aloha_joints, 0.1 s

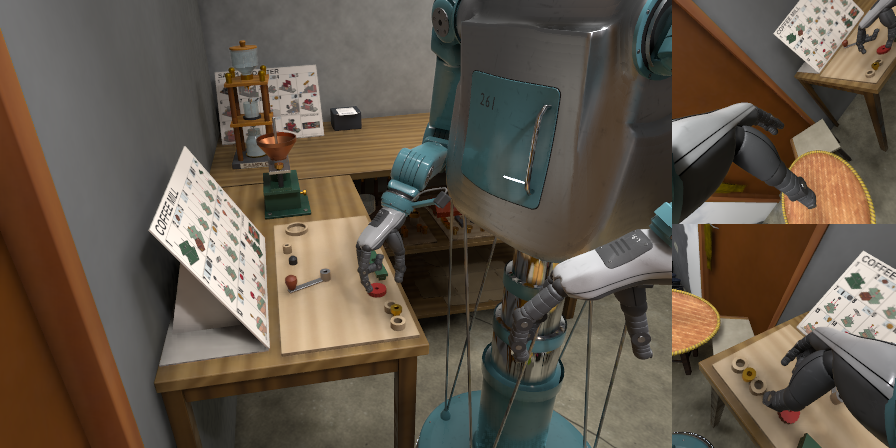R joints -8 21 -39 125 -7 -66 48, 310 -75 67, -1 24 -97, 100 5 0, 32, tips 15 15 125, 15 79 125, 6 44 74. L joints 117 111 -126 138 74 -49 0, 309 350 241, 0 0 -100, -86 50 0, 96, tips 15 12 123, 21 -106 124, 4 -106 125. Torso joints 390. Base. Camera 670 610 588, -33 -83 -46, -92 39 -5
[2.038, 1.937, -2.194, 2.411, 1.290, -0.864, -0.002, 1.00, 0.015, 0.012, 0.123, 0.021, -0.106, 0.124, 0.004, -0.106, 0.125, -0.141, 0.371, -0.673, 2.176, -0.130, -1.149, 0.838, 0.33, 0.015, 0.015, 0.125, 0.015, 0.079, 0.125, 0.006, 0.044, 0.074, 0.390, 0.000, 0.000, 0.000]

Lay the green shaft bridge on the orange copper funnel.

[2.039, 1.934, -2.194, 2.418, 1.281, -0.867, 0.011, 1.00, 0.015, 0.012, 0.123, 0.021, -0.106, 0.124, 0.004, -0.106, 0.125, -0.143, 0.377, -0.668, 2.179, -0.123, -1.145, 0.839, 0.33, 0.015, 0.015, 0.125, 0.015, 0.079, 0.125, 0.006, 0.043, 0.074, 0.390, -0.001, -0.004, -0.013]
